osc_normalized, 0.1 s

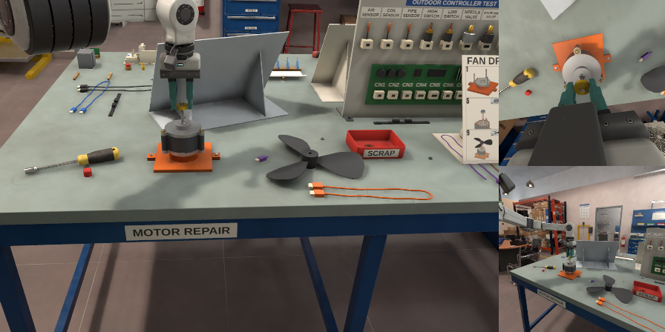R 811 -28 1041, 0 0 -100, 21 -98 0, 29. Base. Camera -211 -298 1479, 86 8 -51, 11 -99 4

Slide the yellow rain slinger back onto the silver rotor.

[-0.005, 0.000, -0.016, 0.000, 0.000, 0.000, 1.00, 0.000, 0.000, 0.000]
